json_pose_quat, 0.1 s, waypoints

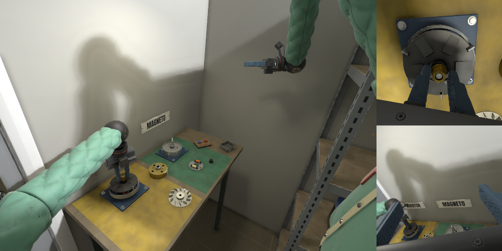R 664 -411 517, 80 59 -7, 58 -80 -14, 110. L 818 206 92, 0 0 -100, -9 -100 0, 25. Base. Camera 232 433 624, 62 -64 -44, -70 -71 4
{"right": {"position": [0.664, -0.411, 0.517], "rotation": [0.256, -0.710, -0.179, -0.631], "gripper": 0.110}, "left": {"position": [0.818, 0.206, 0.092], "rotation": [0.001, 0.999, -0.045, 0.000], "gripper": 0.025}, "base": [0.000, 0.000, 0.000]}

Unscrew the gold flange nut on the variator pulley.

{"right": {"position": [0.663, -0.411, 0.518], "rotation": [0.256, -0.710, -0.179, -0.632]}, "left": {"position": [0.819, 0.206, 0.092], "rotation": [0.001, 0.999, -0.041, 0.000], "gripper": 0.000}, "base": [-0.001, 0.000, 0.000]}
